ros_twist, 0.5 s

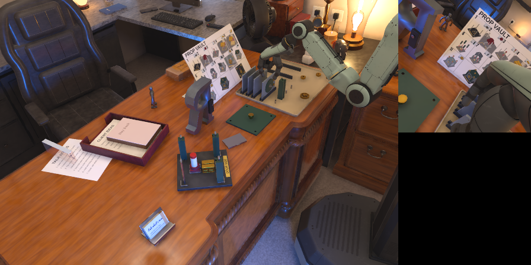R 552 -189 191, 0 1 -100, 99 -17 0, 21, tips 19 28 148, 20 84 150, 8 52 89, -13 49 80. Base. Camera 272 1117 983, 35 -68 -65, -91 -40 -8

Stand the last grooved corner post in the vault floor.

twist: {linear: {x: -0.084, y: -0.167, z: -0.033}, angular: {x: -0.01, y: -0.01, z: -0.21}}
gripper: {position: 0.022}
thumb: {thumb_x: -0.001, thumb_y: -0.003, thumb_z: 0.000}
index: {index_x: 0.000, index_y: 0.000, index_z: 0.000}
middle: {middle_x: 0.000, middle_y: 0.000, middle_z: 0.000}
ring: {ring_x: 0.000, ring_y: 0.000, ring_z: 0.000}
cmd_vel: {linear: {x: 0.000, y: 0.000}, angular: {z: 0.000}}
